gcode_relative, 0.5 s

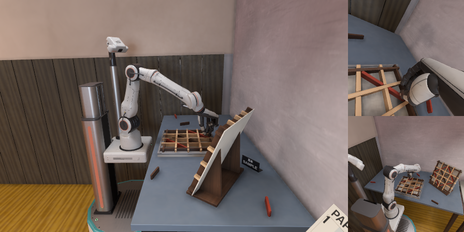R 592 -57 66, 7 6 -100, 72 69 9, 12, tips 21 50 177, 34 83 178, 8 84 178, -14 58 94, -30 56 85. Base. Camera 428 -1278 554, -4 96 -29, 100 3 -3

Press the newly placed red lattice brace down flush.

G91 G1 X-1.9 Y-1.1 Z-4.5 A0.0 B0.0 C0.0 S16.0
M100 (thumb) -0.5 -3.0 0.3
